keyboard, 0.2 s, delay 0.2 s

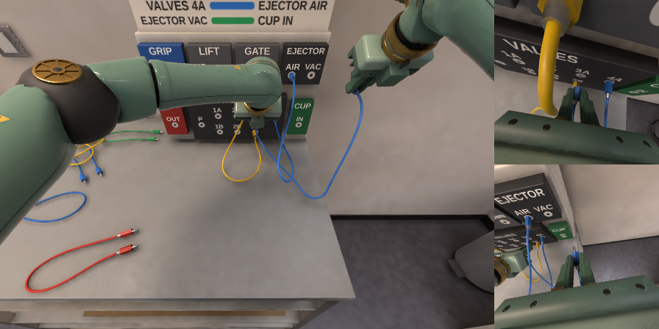R 232 200 424, -5 82 57, 100 0 8, 12. L 25 345 506, -1 82 58, 100 0 1, 13. Base. Head 0 46. Camera 1286, 0 72 69, 100 0 0

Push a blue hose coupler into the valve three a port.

R> x12 L> x13
